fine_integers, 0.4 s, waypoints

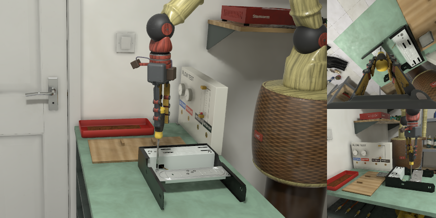R 644 160 238, -5 0 -100, -56 -83 3, 31. Camera 976 1344 620, -27 -92 -27, -96 26 5
64351,16016,23823,29868,-9185,-665,3073

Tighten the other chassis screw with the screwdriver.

64287,15907,22831,27814,-14307,-659,2154
